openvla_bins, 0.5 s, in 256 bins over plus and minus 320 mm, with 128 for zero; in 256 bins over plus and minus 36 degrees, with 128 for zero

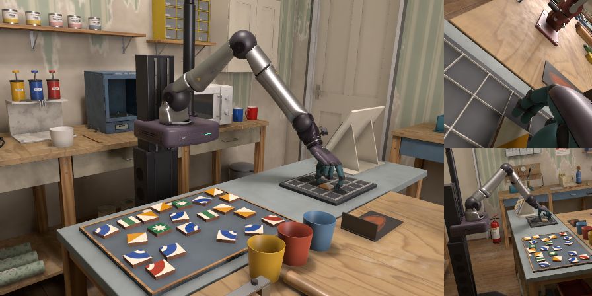R 375 125 1263, -3 98 19, 66 16 -73, 55, tips 15 12 125, 24 82 126, 6 82 125, -10 41 64, -22 40 57. Base. Camera 1311, 3 -97 -24

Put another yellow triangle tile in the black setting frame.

121 120 122 128 137 129 147 128 128 128 128 128 128 128 128 128 128 128 128 128 128 129 128 128 128
